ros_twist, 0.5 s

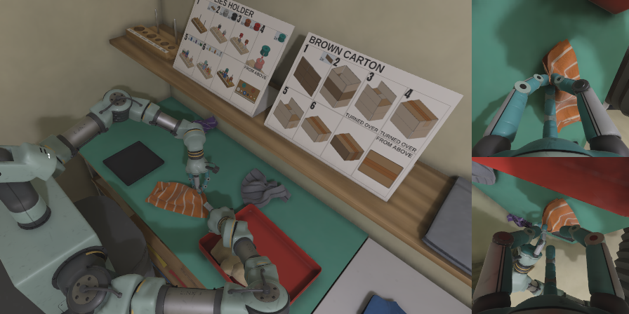R 474 -123 115, 30 73 -62, -92 39 2, 35, tips 0 -26 147, 22 13 147, -22 13 147. L 529 16 72, -15 -29 -95, -71 -63 31, 0, tips 0 8 148, 4 -6 148, -8 -5 148. Base. Camera 47 -579 1043, 53 46 -71, 70 -71 6

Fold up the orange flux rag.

right_twist: {linear: {x: -0.014, y: -0.013, z: 0.003}, angular: {x: 0.07, y: -0.02, z: 0.14}}
right_gripper: {position: 0.037}
right_thumb: {thumb_x: 0.000, thumb_y: -0.002, thumb_z: 0.000}
right_index: {index_x: 0.002, index_y: 0.000, index_z: 0.000}
right_middle: {middle_x: -0.002, middle_y: 0.001, middle_z: 0.000}
left_twist: {linear: {x: -0.051, y: -0.035, z: 0.089}, angular: {x: 0.09, y: -0.21, z: -0.19}}
left_gripper: {position: 0.041}
left_thumb: {thumb_x: 0.000, thumb_y: 0.000, thumb_z: 0.000}
left_index: {index_x: 0.000, index_y: 0.000, index_z: 0.000}
left_middle: {middle_x: 0.000, middle_y: 0.000, middle_z: 0.000}
cmd_vel: {linear: {x: 0.000, y: 0.000}, angular: {z: 0.000}}
